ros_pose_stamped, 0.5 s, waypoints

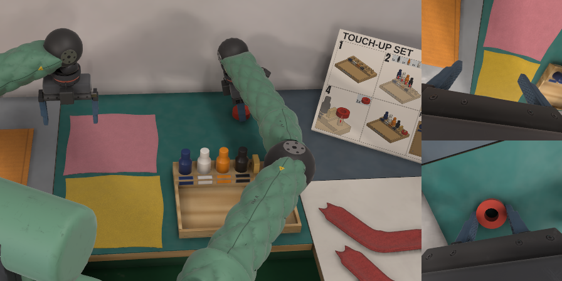R 1035 -514 835, 0 -18 -98, -100 1 0, 53. L 800 -39 1017, 0 0 -100, 0 -100 0, 110. Base. Camera -585 -182 2127, 75 -11 -65, -11 -99 5
right_pose: {position: {x: 1.0347, y: -0.5144, z: 0.8354}, orientation: {x: 0.701, y: -0.707, z: 0.064, w: 0.063}}
right_gripper: {position: 0.0527}
left_pose: {position: {x: 0.7997, y: -0.0386, z: 1.0168}, orientation: {x: -1.000, y: 0.000, z: 0.001, w: 0.001}}
left_gripper: {position: 0.1100}
base: {forward: 0.0000, left: 0.0000, turn_left: 0.000}

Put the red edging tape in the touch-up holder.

right_pose: {position: {x: 1.0197, y: -0.5177, z: 0.8726}, orientation: {x: 0.701, y: -0.707, z: 0.064, w: 0.063}}
right_gripper: {position: 0.0428}
left_pose: {position: {x: 0.7999, y: -0.0381, z: 1.0166}, orientation: {x: -1.000, y: 0.000, z: 0.001, w: 0.001}}
